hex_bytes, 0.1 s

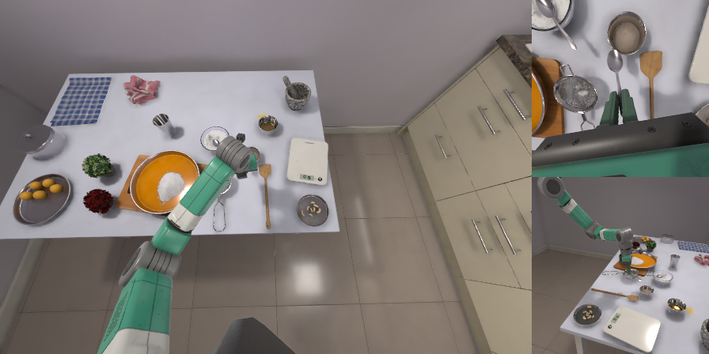R -87 645 276, -1 98 20, 98 -3 17, 8. Camera 768, 0 93 36, 100 0 0

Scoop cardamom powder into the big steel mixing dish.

89B8567E88046D7860F40
